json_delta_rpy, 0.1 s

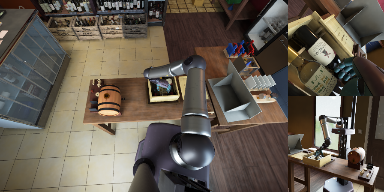R 516 137 62, -17 -13 -98, 33 -94 7, 61, tips 16 10 124, 22 89 125, 4 82 125, -12 83 122, -28 84 109. Base. Camera 4 171 940, 42 11 -90, 25 -97 0

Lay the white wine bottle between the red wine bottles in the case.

{"arm": {"position": {"x": 0.2, "y": 0.3, "z": 14.8}, "grip": 0.76}}
